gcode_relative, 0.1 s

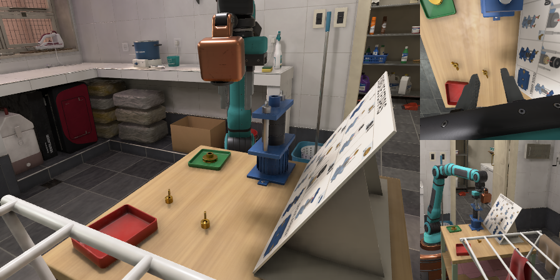R 782 54 1032, 1 0 -100, 13 99 0, 37. Camera 1333 107 1170, -91 -18 -36, -18 98 -5

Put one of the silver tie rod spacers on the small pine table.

G91 G1 X-19.7 Y12.2 Z4.1 A-0.2 B0.0 C-2.0 S36.9
